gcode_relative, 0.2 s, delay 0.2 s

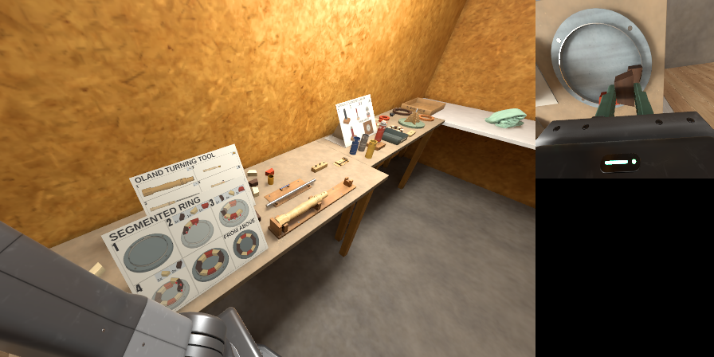R 381 295 117, 0 0 -100, 6 100 0, 27. Base. Camera -100 -52 689, 63 -49 -60, -61 -79 0

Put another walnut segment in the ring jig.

G91 G1 X-13.0 Y4.9 Z-11.0 A0.0 B0.5 C7.8 S0.2
